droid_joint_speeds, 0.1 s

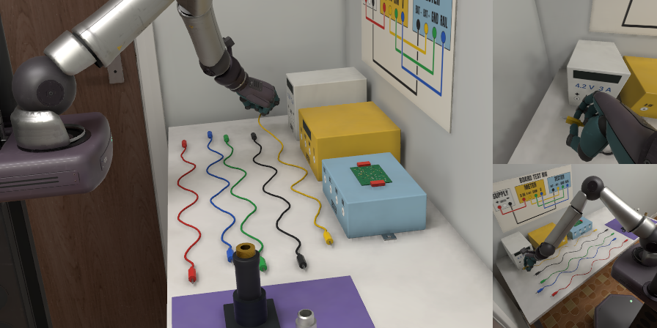R joints -22 59 36 91 65 -32 -25, 511 468 63, 0 55 -84, 99 -13 -8, 2, tips 18 34 106, 19 58 108, 7 44 63, -10 41 57, -21 40 52. Torso joints 685. Base. Camera 343 -1234 608, 6 92 -38, 99 -10 -7

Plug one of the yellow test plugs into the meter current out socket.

[0.10, -0.33, 0.13, 0.37, 0.30, -0.34, 0.50, 1.00, 0.006, 0.010, -0.001, 0.001, -0.013, -0.009, 0.000, 0.000, 0.000, -0.005, 0.010, -0.004, -0.004, 0.010, -0.010, 0.000, 0.000, 0.000, 0.00]
